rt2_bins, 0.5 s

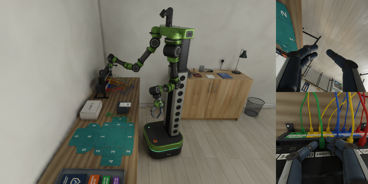R 597 -494 985, 12 6 -99, 16 98 8, 23, tips 0 -20 146, 12 19 147, -12 21 147. L 281 427 881, 33 34 -88, -94 6 -33, 22, tips 0 20 146, 12 -19 147, -12 -19 147. Base. Camera 691 1462 1706, -21 -86 -46, -97 24 -1

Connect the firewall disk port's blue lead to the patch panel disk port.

0 79 135 145 145 94 54 210 128 128 128 128 128 128 128 128 128 128 128 128 128 128 128 211 128 128 128 128 128 128 128 128 128 128 128 128
